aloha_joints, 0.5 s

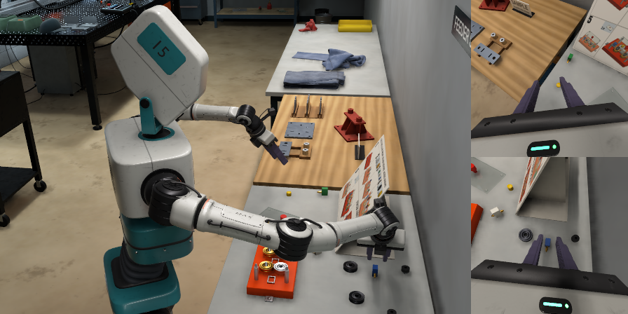R joints 75 34 -82 50 -73 58 -53, 674 -216 76, 29 47 -83, 86 -52 0, 34. L joints 72 64 -74 102 -125 69 53, 593 379 160, 56 12 -82, 21 -98 0, 54. Torso joints 404. Base. Camera -121 -1372 1059, 26 87 -43, 95 -31 -3
[1.256, 1.120, -1.285, 1.782, -2.179, 1.207, 0.933, 0.42, 1.304, 0.594, -1.433, 0.865, -1.266, 1.019, -0.927, 0.27, 0.404, 0.000, 0.000, 0.000]

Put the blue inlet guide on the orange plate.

[1.255, 1.121, -1.285, 1.783, -2.183, 1.207, 0.935, 0.42, 1.273, 0.574, -1.429, 0.834, -1.264, 0.996, -0.953, 0.27, 0.404, 0.000, 0.000, 0.000]
